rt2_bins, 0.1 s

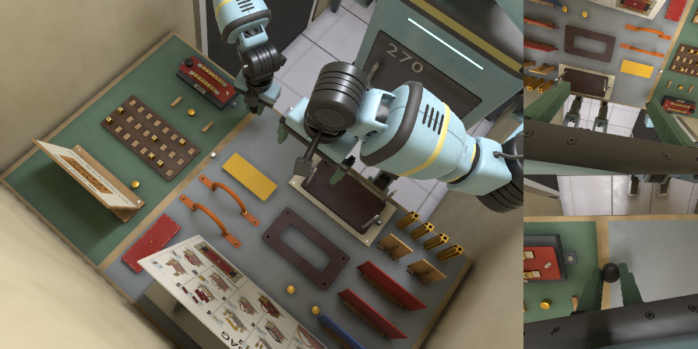R 286 -302 68, 1 1 -100, -21 98 1, 23. L 459 -61 398, 0 0 -100, 0 -100 0, 110. Base. Camera 796 26 1115, -33 -17 -93, -63 77 9

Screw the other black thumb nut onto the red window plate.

0 127 109 128 128 128 126 255 128 128 128 128 128 128 0 128 128 128
